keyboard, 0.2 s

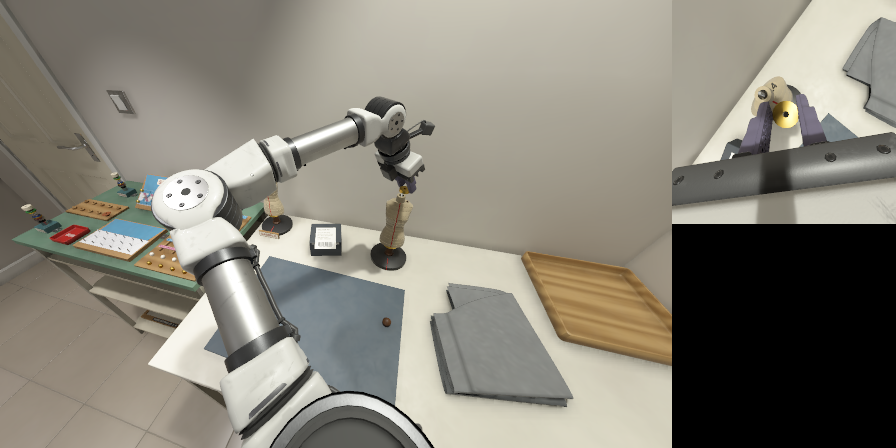R 193 313 535, 44 85 29, 56 0 -83, 28. Base. Head 9 40. Camera 657, 0 65 76, 100 0 0

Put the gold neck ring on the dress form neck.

> d6 f9 w28 q9 x28
